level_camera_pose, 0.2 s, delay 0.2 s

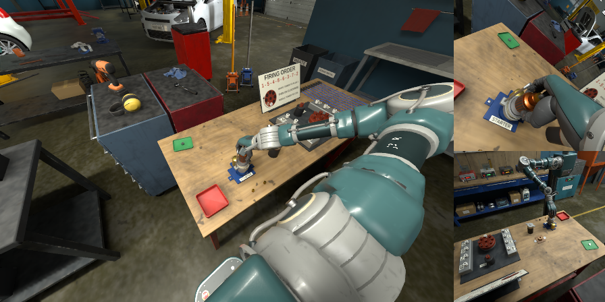R 79 560 439, 0 100 0, -53 0 85, 35, tips 15 24 124, 24 74 126, 4 72 125, -13 67 122, -27 69 109. Base. Head -38 50. Camera 1553, 0 77 64, 100 0 0
R520640360500600500447500585035t500500500i500500500m500500500r500500500l500500500 B500500500 E500500

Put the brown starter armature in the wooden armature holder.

R520638360500600500447500585019t508552471i497463485m501479492r500498500l500497500 E501500
